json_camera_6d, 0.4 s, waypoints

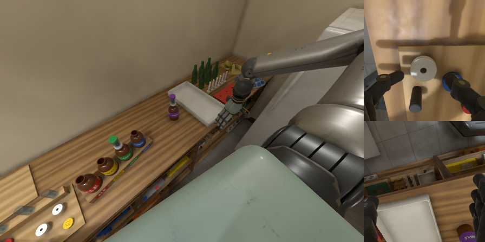R 268 -12 717, 1 61 79, -85 42 -31, 126, tips 0 -75 145, 23 74 147, 0 74 147, -23 74 147. L -787 639 421, 0 61 79, -60 -63 48, 56, tips 0 38 145, 23 -100 131, 0 -36 146, -23 -101 130. Base. Camera 1657, 0 -61 -79
{"right": {"position": [0.268, -0.012, 0.717], "rotation": [0.521, 0.674, -0.523, -0.853, 0.419, -0.311], "gripper": 0.126, "thumb": [0.000, -0.075, 0.145], "index": [0.023, 0.074, 0.147], "middle": [0.000, 0.074, 0.147], "ring": [-0.023, 0.074, 0.147]}, "left": {"position": [-0.787, 0.639, 0.421], "rotation": [-0.796, 0.480, -0.367, -0.605, -0.633, 0.484], "gripper": 0.056, "thumb": [0.000, 0.038, 0.145], "index": [0.023, -0.100, 0.131], "middle": [0.000, -0.036, 0.146], "ring": [-0.023, -0.101, 0.130]}, "base": [0.000, 0.000, 0.000]}

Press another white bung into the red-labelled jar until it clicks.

{"right": {"position": [0.268, -0.013, 0.718], "rotation": [0.521, 0.674, -0.523, -0.853, 0.418, -0.311], "gripper": 0.126, "thumb": [0.000, -0.075, 0.145], "index": [0.023, 0.074, 0.147], "middle": [0.000, 0.074, 0.147], "ring": [-0.023, 0.074, 0.147]}, "left": {"position": [-0.786, 0.638, 0.422], "rotation": [-0.796, 0.480, -0.368, -0.605, -0.632, 0.485], "gripper": 0.057, "thumb": [0.000, 0.038, 0.145], "index": [0.023, -0.103, 0.129], "middle": [0.000, -0.036, 0.146], "ring": [-0.023, -0.103, 0.129]}, "base": [0.000, 0.000, 0.000]}
